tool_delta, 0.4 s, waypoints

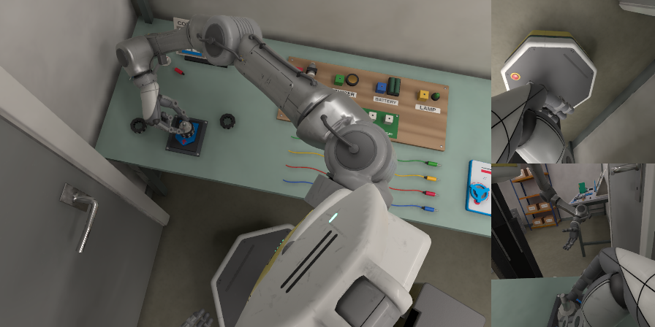R -172 1054 423, 69 69 -22, -32 2 -95, 13, tips 15 28 134, 17 65 136, 7 48 68, -11 47 60. L -123 1192 -97, 63 -2 78, -13 -99 9, 104, tips 9 10 133, 25 -112 135, 6 -113 135, -11 -113 131. Base. Camera 1920, 1 96 28, 100 -1 0

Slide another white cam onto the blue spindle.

R502500487500499500511t499492499i499513499m500498504r500498505 L500500501500500500500m500500500 B499500500
